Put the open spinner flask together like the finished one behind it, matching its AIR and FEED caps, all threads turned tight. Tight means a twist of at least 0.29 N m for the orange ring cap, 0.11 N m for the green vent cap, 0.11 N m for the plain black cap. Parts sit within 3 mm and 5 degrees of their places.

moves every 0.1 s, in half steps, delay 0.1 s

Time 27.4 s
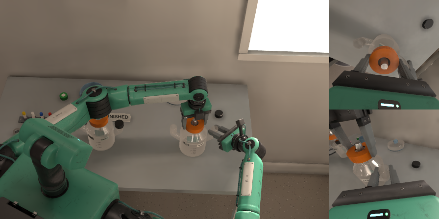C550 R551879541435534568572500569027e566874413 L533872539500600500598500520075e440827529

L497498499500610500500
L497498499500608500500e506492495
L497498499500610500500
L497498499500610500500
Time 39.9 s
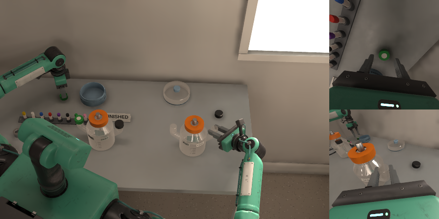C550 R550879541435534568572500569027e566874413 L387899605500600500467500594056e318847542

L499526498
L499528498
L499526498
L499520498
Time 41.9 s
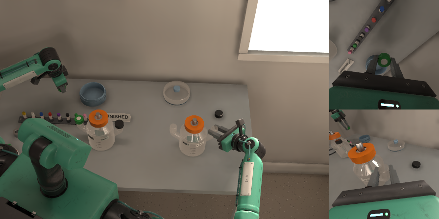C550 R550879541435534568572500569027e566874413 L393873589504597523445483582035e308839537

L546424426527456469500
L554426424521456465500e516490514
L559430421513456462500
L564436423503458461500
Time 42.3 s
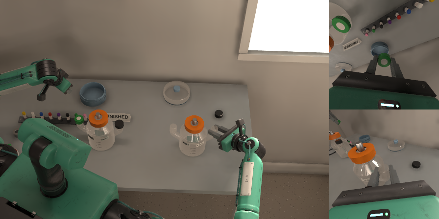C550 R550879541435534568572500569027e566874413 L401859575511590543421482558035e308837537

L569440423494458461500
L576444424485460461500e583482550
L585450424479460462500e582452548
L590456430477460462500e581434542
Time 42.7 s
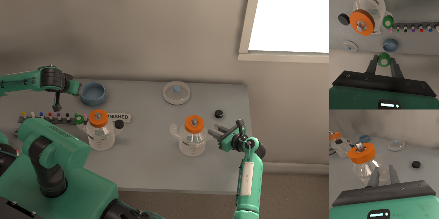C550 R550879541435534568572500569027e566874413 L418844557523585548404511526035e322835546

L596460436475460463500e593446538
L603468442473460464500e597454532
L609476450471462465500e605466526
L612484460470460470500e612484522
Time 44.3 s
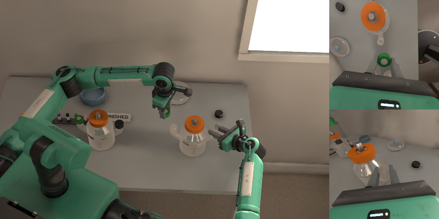C550 R551879541435534568572500569027e566874413 L505854538502600501458502409035e414822548

L509548509
L497524504
hold
hold
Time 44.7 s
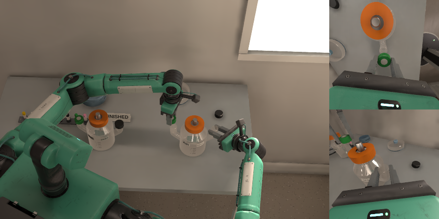C550 R551879541435534568572500569027e566874413 L510865540500600499462499408035e418827546

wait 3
L496498500
hold
L496498500
hold
hold
L500502500
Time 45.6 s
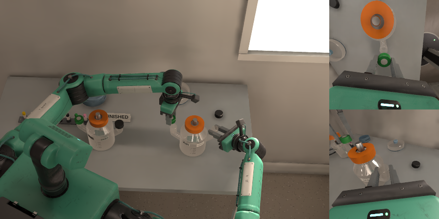C550 R551879541435534568572500569027e566874413 L509865540500600500461500408035e417828546

L504510500
L510522497
L512530496e518508491
L507530496
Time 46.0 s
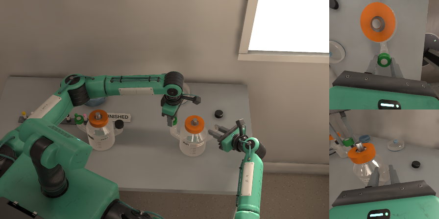C550 R551879541435534568572500569027e566874413 L511869540500600499462500408035e418829545

L502524499
L497524499
L497522499
L497514499
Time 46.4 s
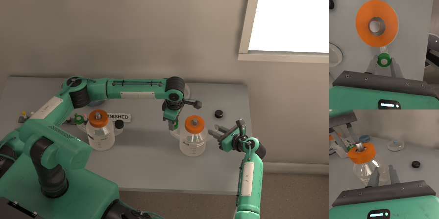C550 R551879541435534568572500569027e566874413 L512875540500600499461500408035e419831545

L497508499502508499500
L497506499502544499500
L497506499500586500500
L499506498500606500500e505496497
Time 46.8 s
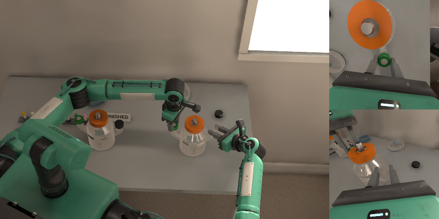C550 R551879540435534568572499569027e566874413 L512876540500600500442500418035e419832545

L499506498500610500500
L497506499500612500500
L496506497500612500500e502498499
L496504497500612500500
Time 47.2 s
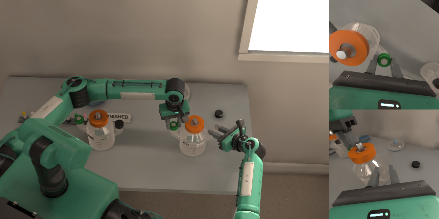C550 R551879540435534568572499569027e566874413 L512876540500600500401500485035e419831545

L496504497500612500500
L496504497500610500500e502496499
L496504497500610500500
L496504497500612500500
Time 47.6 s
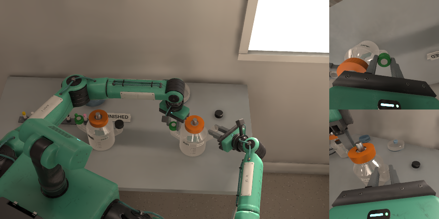C550 R551879541435534568572499569027e566874413 L512876540500600500421500561035e419829545

L497504499500612500500e504498498
L497504499500612500500
L496504497500610500500
L495504498500610500500e502502499
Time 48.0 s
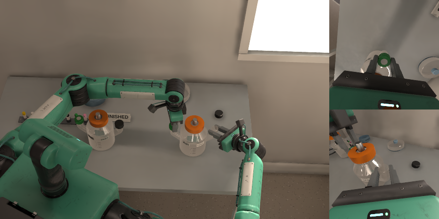C550 R551879540435534568572499569027e566874413 L512876540500600500491500600035e419828545

L496504500500610500500
L496504500500612500500
L497504499500612500500e504498498
L497504499500610500500
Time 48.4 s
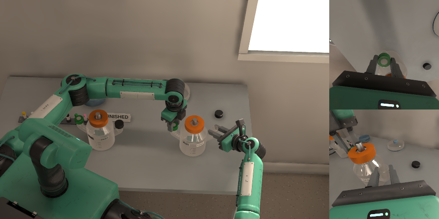C550 R551879540435534568572499569027e566874413 L512877540500600500558500581035e419828545

L497504499500610500500
L496502500500610500500
L496502500500612500500e502498499
L496502500500612500500
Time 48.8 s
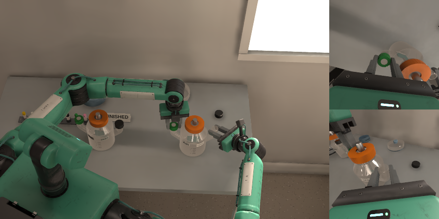C550 R551879540435534568572500569027e566874413 L512877540500600500599500515035e418828545

L497502499500610500500
L497502499500610500500e505498497
L497502499500612500500
L497502499500612500500
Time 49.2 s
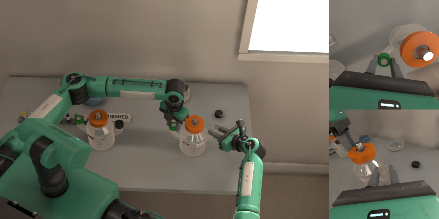C550 R551879540435534568572500569027e566874413 L512877540500600500571500430035e418827545

L497502499500604500500
L497502499500566500500e505500497
hold
hold
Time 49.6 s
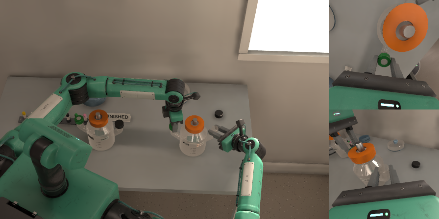C550 R551879540435534568572500569027e566874413 L512877540500600500520500402035e418827545

hold
L497502499500502500510
L497502499500502500509
hold
hold
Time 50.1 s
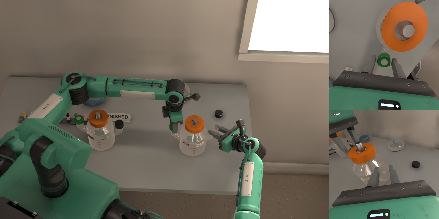C550 R551879540435534568572500569027e566874413 L512877540500600500519500402045e419826545

L497496499500476500500
L497496499500434500500
L497498499502406499500e504498498
L497498499502396499500
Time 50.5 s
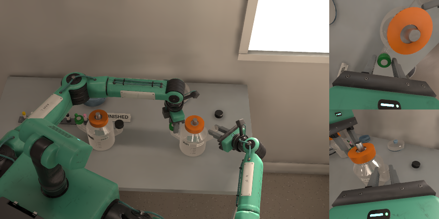C550 R551879541435534568572500569027e566874413 L512877540500600499540500408044e419827545

L496498500500394500500
L497498499500394500500
L497498499500394500500e507504496
L496498497500394500500
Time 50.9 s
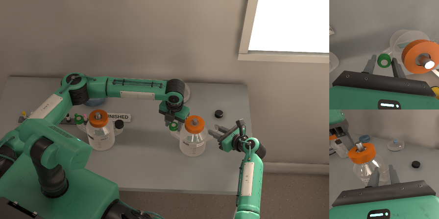C550 R551879541435534568572500569027e566874413 L512877541500600500593500463044e419827545

L496498497500394500500
L497498499500396500500e501502497
L497498499500396500500
L497498499500394500500
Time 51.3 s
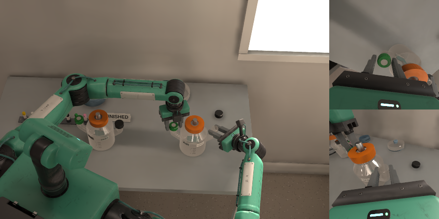C550 R551879541435534568572500569027e566874413 L512877540500600500592500539044e419828545

L497498499500394500500e505502497
L497498499500394500500
L497498499500394500500
L496496497500394500500
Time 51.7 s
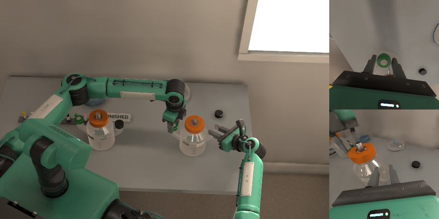C550 R551879541435534568572500569027e566874413 L512877540500600500546500589044e419828545

L495498498500394500500e504504498
L497498499500394500500
L497498499500394500500
L496498497500394500500e505504497
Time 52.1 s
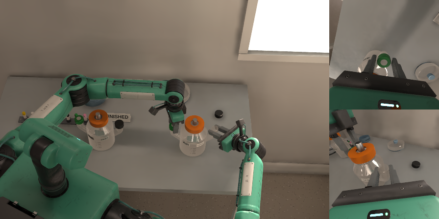C550 R551879541435534568572500569027e566874413 L512877540500600500461500592044e419829545

L497498499500396500500
L497498499502396499500
L497498499500418500500
L497498499500458500500
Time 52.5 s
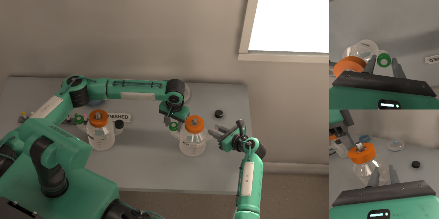C550 R551879541435534568572500569027e566874413 L512877540500600500407500538044e419830545

hold
hold
L497498499500502500460
L497498499500502500460
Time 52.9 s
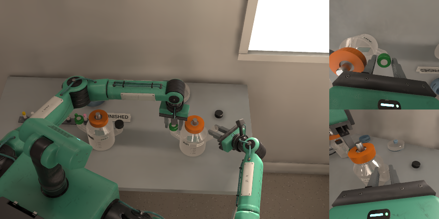C550 R551879541435534568572500569027e566874413 L512877540499600500402500520044e419831545

L497496499499500498460
L497496499499500498490
L497498499500524500490e504492498
L496498497502566499490
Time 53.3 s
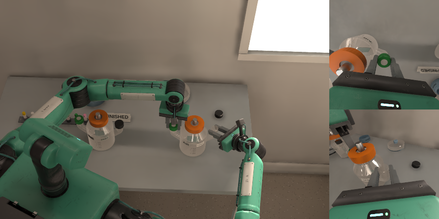C550 R551879541435534568572500569027e566874413 L512877540500600499402500520035e419831545

L497498499501598497500
L497498499500606500500
L497498499500608500500e505496497
L497498499500608500500
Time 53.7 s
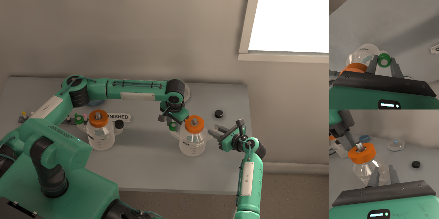C550 R551879541435534568572500569027e566874413 L512878540500600500432500573035e419830545

L496498500500608500500
L496498500500608500500e502496499
L496498500500608500500
L497498499500608500500
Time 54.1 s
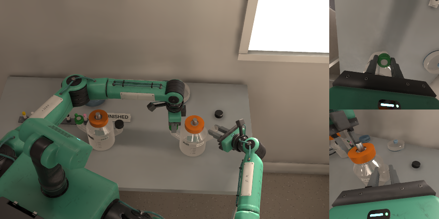C550 R551879541435534568572500569027e566874413 L512878540500600500505500600035e419829545

L497498499500608500500e504492498
L497498499500608500500
L497498499500608500500
L497498499500608500500
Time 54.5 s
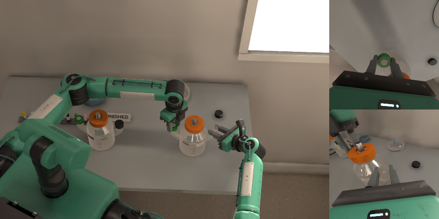C550 R551879541435534568572500569027e566874413 L512878540500600500576500565035e418828545

L497498499500608500500e505496497
L497498499500608500500
L497498499500610500500
L497498499500608500500
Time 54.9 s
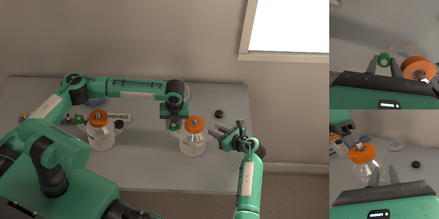C550 R551879541435534568572500569027e566874413 L512878540500600500600500491035e418827545

L497498499500596500500e505494497
L497498499500576500500
L497498499500558500500
L497498499500540500500
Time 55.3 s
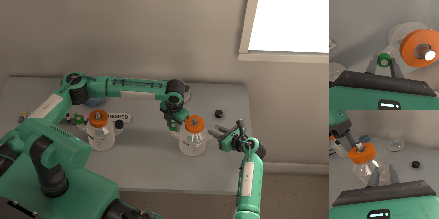C550 R551879541435534568573500569027e566874413 L512878540500600500571500430035e418827545

L497498499502526499500
L496498497502514499500
hold
hold
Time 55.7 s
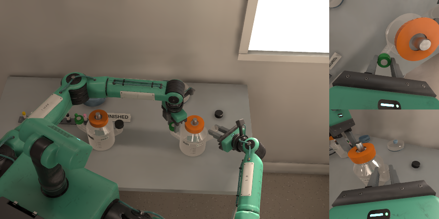C550 R551879541435534568573500569027e566874413 L512878540500600500556500417035e418827545

L497498499500514500500
L497498499500522500500
L497498499500518500500
hold
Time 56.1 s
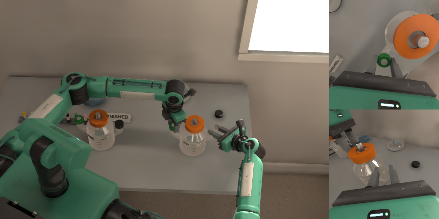C550 R551879541436534569573500568027e566874412 L512878541500600500550500413035e418827545

L498498496
hold
R496496497500498500513 L498498496500504500510
hold
hold
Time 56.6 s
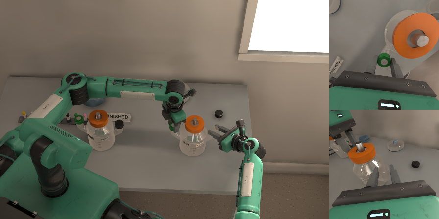C550 R551879540436534569573500569039e566874412 L512878540500600500547500412044e418827545

hold
hold
R504496494 L496488500
R513490485 L496474500
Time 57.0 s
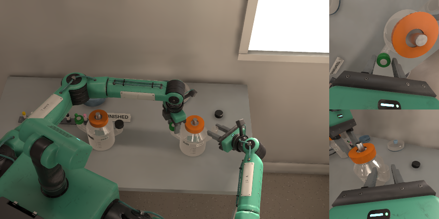C550 R551879540435534568572500569040e566874413 L512878540500600500546500411044e419827545

R523484470 L497456499
R534478461 L497444499501500497509
R551474454496502497500 L495444494507496492500e491466504
R564474454492506493518 L488458490514492484500
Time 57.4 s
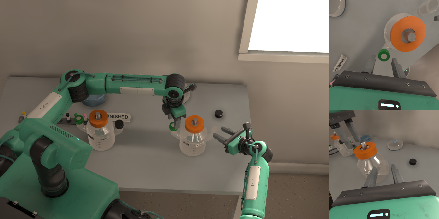C550 R556876535435534568572500569040e568872408 L512870540501600500546500411044e418823545

R578480468485516483500 L483474488521486471500
R587488486478524473500 L479486486530482461500
R584496507473528469500 L479496484531480455500
R578502526473530469500 L480500483530480453500
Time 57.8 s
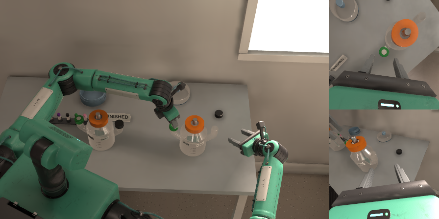C550 R575872529450551570581497559058e573863403 L509864538522595521557505418053e408819550

R561508550475530472500 L484508486526482458500
R538512572479526477500 L487512488519486466500
R506518593483520484500 L493512495512492479500
R477524601483518488500 L498510501
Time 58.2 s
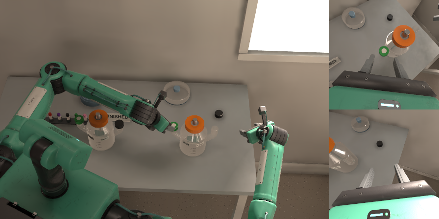C550 R587875541475570567590490543058e574856414 L506866535544580540567501426053e399822554

R453530602483514493500 L501506502501500497500
R437534597484510499500
R428540588482506504500
R428544579481502507500
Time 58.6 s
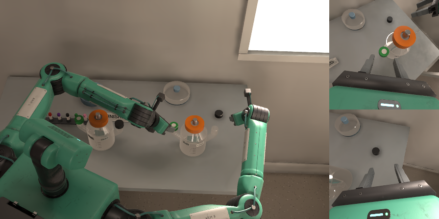C550 R577882562483579559593493536058e569855436 L507867535546579542567500426053e398823554

R437546567485502505500
R451546554490502503500
R469538536
R482530522
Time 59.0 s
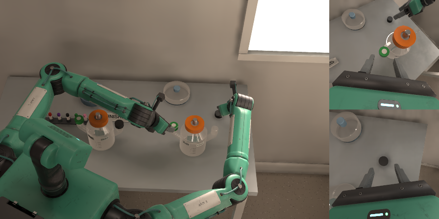C550 R565892576480584551594500535058e559855455 L507867535546579541567500426053e398823554

R490520512500500500500
R495512507
hold
hold
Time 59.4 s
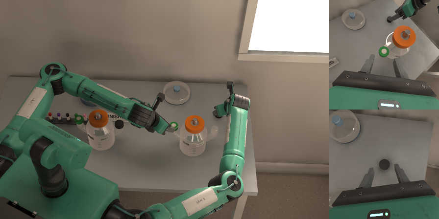C550 R564897579480584551594500535058e556856459 L507867535545579541567500426053e398823554

hold
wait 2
R496502502500500500492 L498500501
R496508504 L502506504
R494518510 L510516511
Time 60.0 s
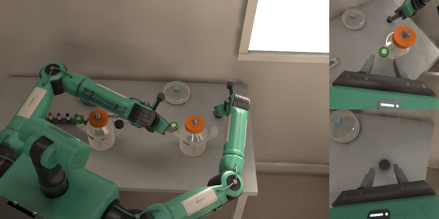C550 R564897579480584551594500535050e555856459 L507867536546579541567500426053e398823554

R492524515 L516526519
R490526516 L518528518500502500500
R490524516 L517528516
R492518511 L513524512
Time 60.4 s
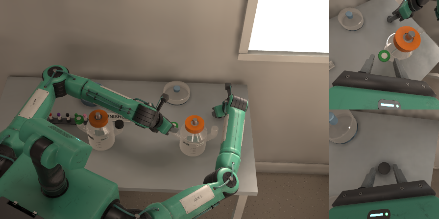C550 R563903582480584551594500535050e552858462 L511873539546579541567500425053e400826553

R494510505 L510520511
L506514508
R497498499499500498460 L504508504500500500480
R497496499499500498460
